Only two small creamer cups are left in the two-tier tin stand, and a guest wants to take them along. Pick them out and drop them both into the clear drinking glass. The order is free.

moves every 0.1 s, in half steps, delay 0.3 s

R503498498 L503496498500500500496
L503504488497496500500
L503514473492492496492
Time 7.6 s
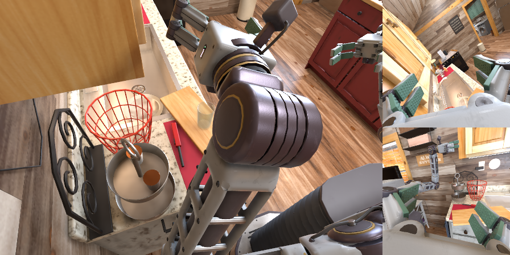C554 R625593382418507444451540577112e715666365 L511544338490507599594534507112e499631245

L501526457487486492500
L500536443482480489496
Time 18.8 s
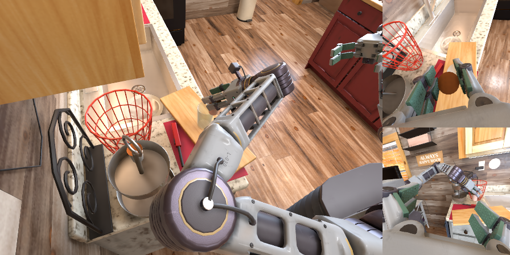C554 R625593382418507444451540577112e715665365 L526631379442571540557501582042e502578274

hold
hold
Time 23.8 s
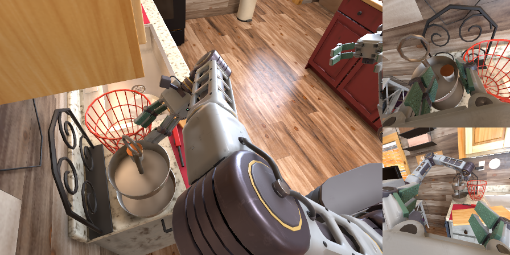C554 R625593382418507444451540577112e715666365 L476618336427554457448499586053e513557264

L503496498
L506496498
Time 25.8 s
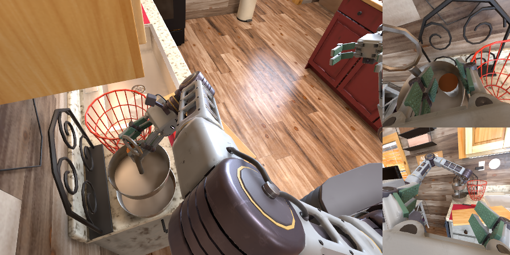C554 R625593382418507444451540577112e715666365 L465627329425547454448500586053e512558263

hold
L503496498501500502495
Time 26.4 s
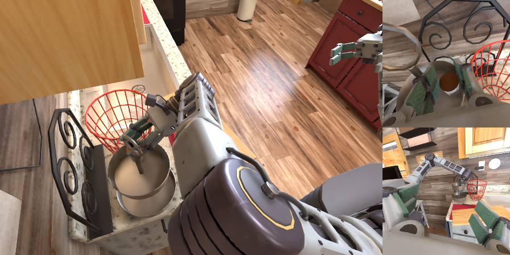C554 R625593382418507444451540577112e715666365 L465627329424547455448500586042e512558263

L514484505
L524472509
L532460509500508500500
L532454506500516500500
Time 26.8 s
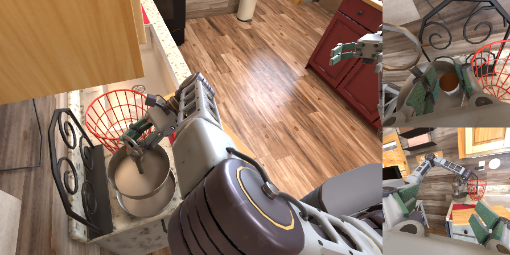C554 R625593382418507444451540577112e715666365 L465627329425547454448500586042e512558263

L533448501501520502500
L532448499501520502500
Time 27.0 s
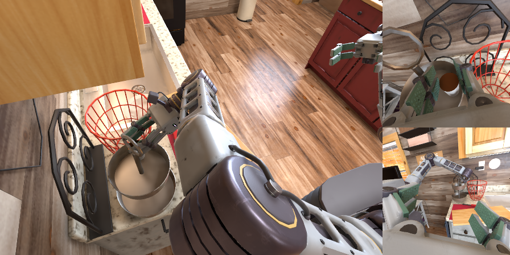C554 R625593382418507444451540577112e715666365 L466625330425547454448500586042e513557263

L537458513500522500500
L545468534500524500500
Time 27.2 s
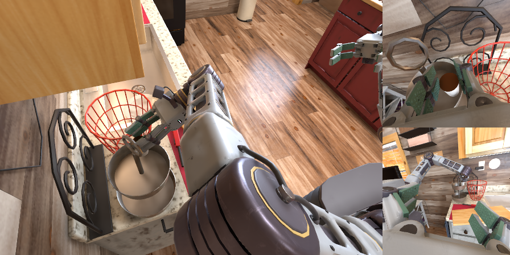C554 R625593382418507444451540577112e715666365 L470620331422547459454500589042e514555260

L553482558500530500500
L559494573500536500500
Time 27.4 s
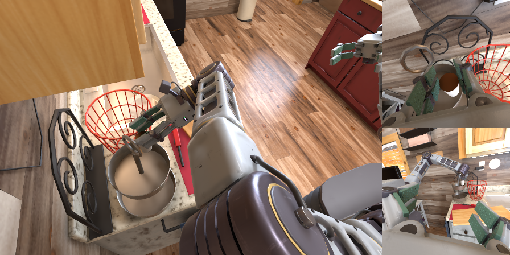C554 R625593382418507444451540577112e715666365 L473615331419547465461500592042e515554256

L563506578500538500500
L566516576500538500500
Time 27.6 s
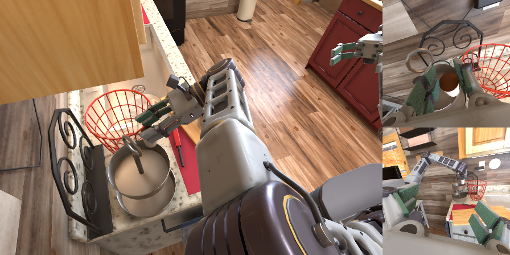C554 R625593381418507444451540577112e715666365 L478612335416547473469500595042e516552255

L567524575500538500500e492512540
L566530573502540499500e482526540
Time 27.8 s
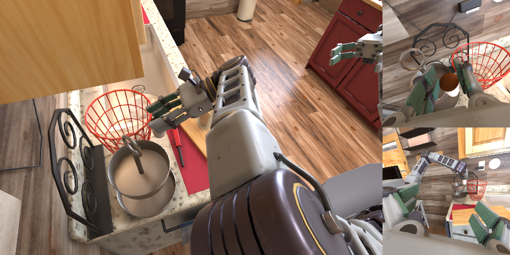C554 R625593382418507444451540577112e715665365 L482611340414547481478500598042e518551258

L563532572502540499500e485524541
R502496499 L565532574502540499500e482528543
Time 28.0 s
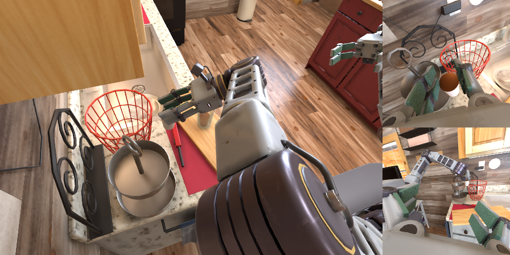C554 R625593382418507444451540577112e715665365 L490613351412547495494500600042e519550262

L566530576502540499500e487526547
L565530574500540500500e488528544
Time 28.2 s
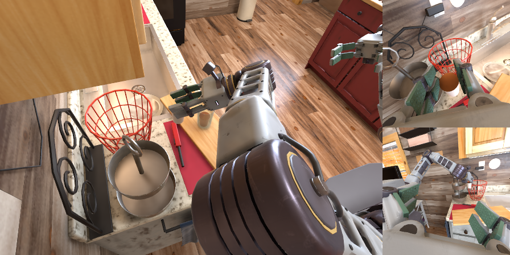C554 R625593382418507444451540577112e715666365 L497616359412547507508500600042e517552265

L565530571501538502500e488530544
L560528565503536500500e495524541
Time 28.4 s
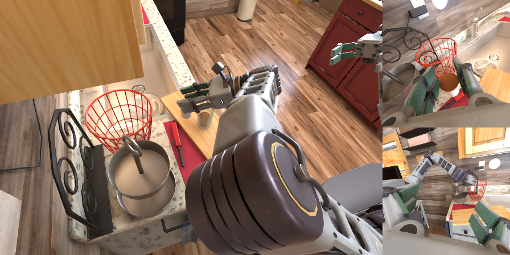C554 R625593382418507444451540577112e715665365 L504620367414547519522500598042e516554270

L548522554502530499500e499512533
L536514538502522499500e495516524
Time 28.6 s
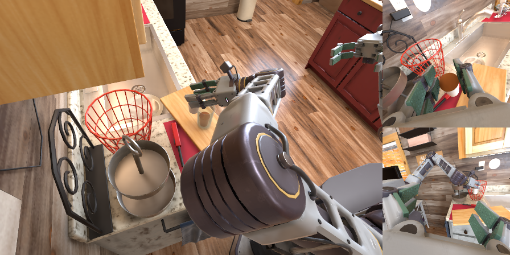C554 R625593382418507444451540577112e715665365 L510623375418547531535500593042e515557274

L519506519502512499500e492516513
L506502505
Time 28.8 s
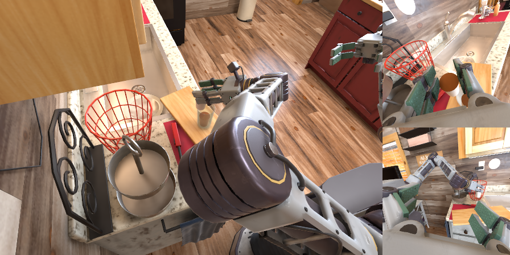C554 R625593382418507444451540577112e715665365 L517627382422547541547500588042e514559278

L502496499500502500500
hold
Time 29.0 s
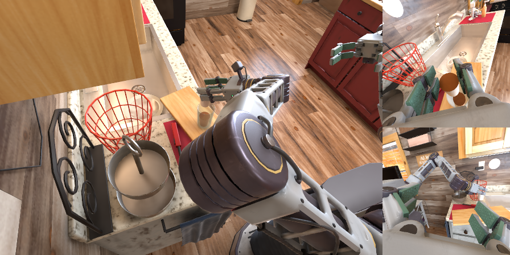C554 R625593382418507444451540577112e715665365 L521628387426547548554500584042e514560281

hold
L501518494
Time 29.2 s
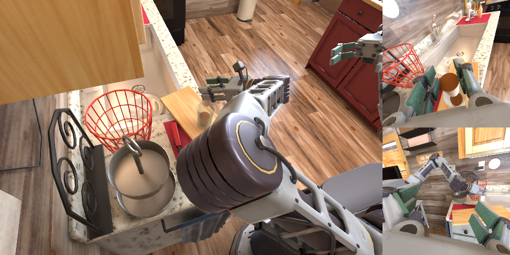C554 R625593382418507444451540577112e715665365 L521629388427547549556499583042e513561281

L501540492
L500556493
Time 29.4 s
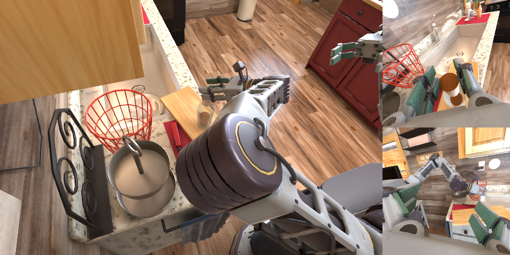C554 R625593382418507444451540577112e715665365 L521629387427547550556500583042e513561281

L500558497
L502550499
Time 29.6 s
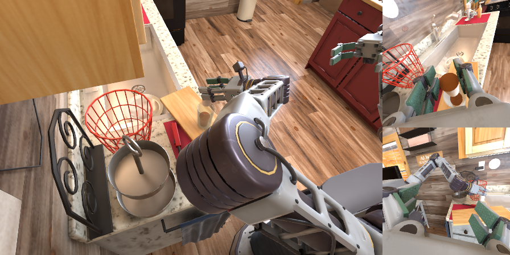C554 R625593382418507444451540577112e715665365 L522630387427547549556500583042e513562281

L503536498500500500518
L502518496
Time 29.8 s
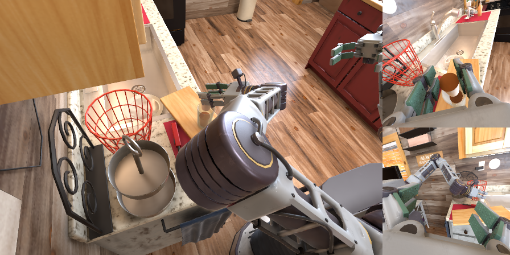C554 R625593382418507444451540577112e715665365 L521636387427547549556500583042e513563284

hold
hold
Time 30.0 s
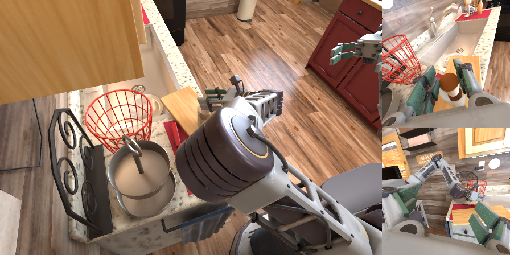C554 R625593382418507444451540577112e715665365 L521642387427547549556500583042e513565287

hold
hold
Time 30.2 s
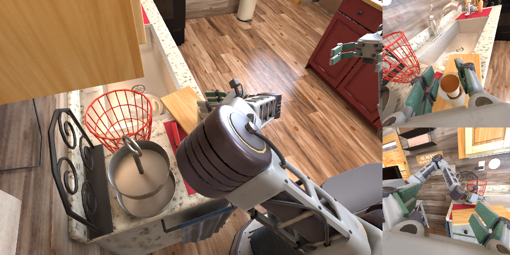C554 R625593382418507444451540577112e715665365 L521645387427547549556500583055e513566288

L510474493
L519450486500500500513
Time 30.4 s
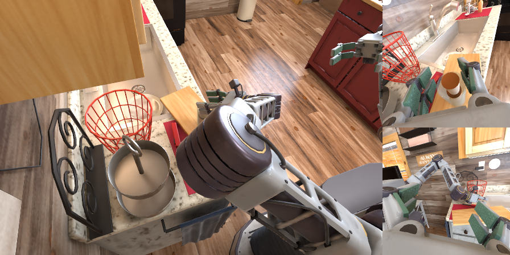C554 R625593382418507444451540577112e715665365 L521645387427547549556500583060e513566288

L534428475
L547418466500500500526
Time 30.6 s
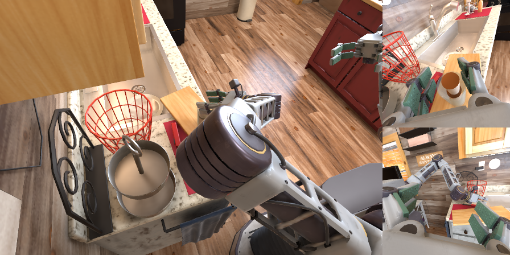C554 R625593382418507444451540577112e715665365 L521645387427547549556500583060e513566288

L558416460
L562424459500500500505
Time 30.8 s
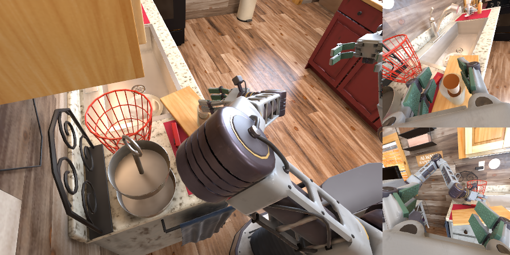C554 R625593382418507444451540577112e715665365 L524639385427547549556500583063e513564285

L552440466
L538456474e509486496
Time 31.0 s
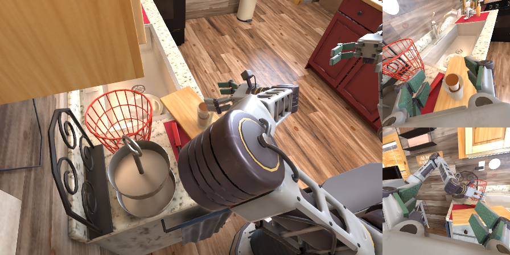C554 R625593382418507444451540577112e715665365 L529630381427547550556500583086e514561282

L519476486e504496502
hold
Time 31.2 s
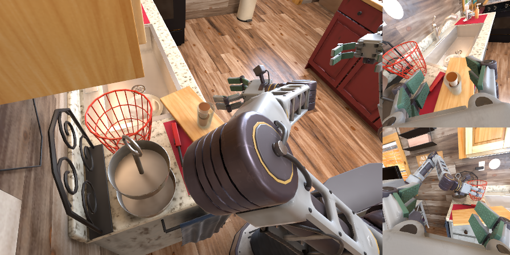C554 R625593382418507444451540577112e715665365 L535623377427547550557499582090e515557279

L500496497
hold
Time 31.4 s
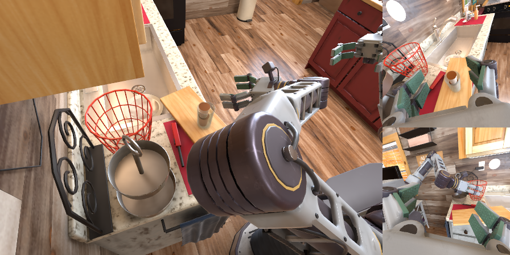C554 R626593382418507444451540577112e715665365 L539619375427547550557500582090e516555277

hold
hold
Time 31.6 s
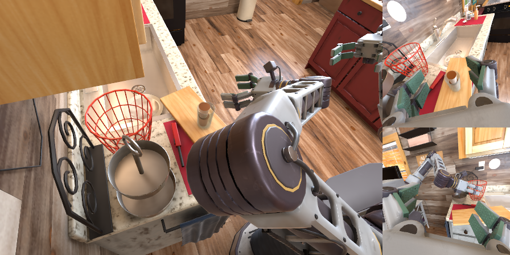C554 R625593382418507444451540577112e715665365 L539619375427547550556500583090e516555277

hold
hold
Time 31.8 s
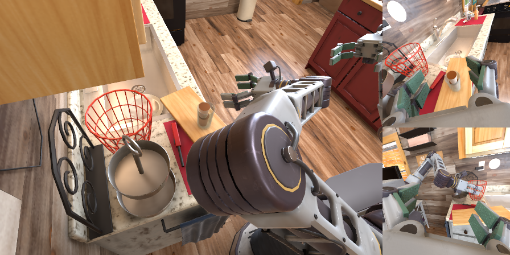C554 R625593382418507444451540577112e715665365 L539619375427547550556500583090e517555277

hold
hold
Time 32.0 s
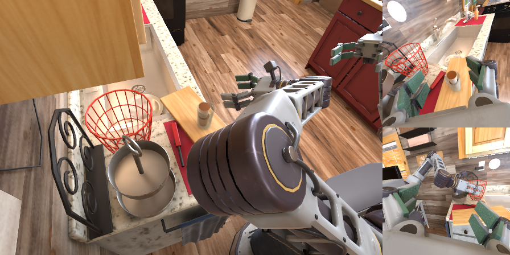C554 R625593382418507444451540577112e715665365 L539619375427547550556500583090e517555277

hold
hold
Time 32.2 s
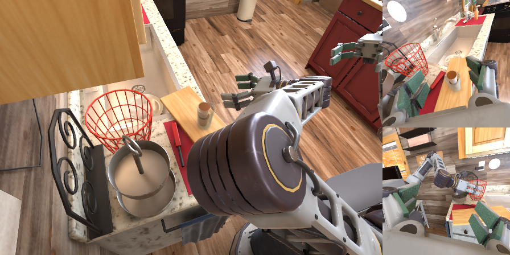C554 R625593382418507444451540577112e715665365 L539619375427547550556500583090e517555277

hold
hold
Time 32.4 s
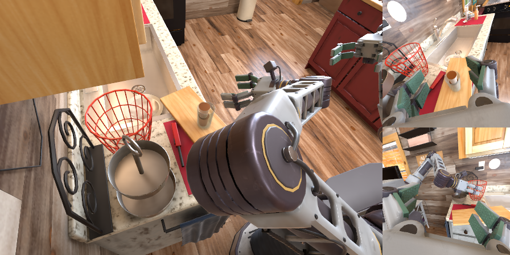C554 R625593382418507444451540577112e715665365 L539619375427547550556500583090e517555277

done
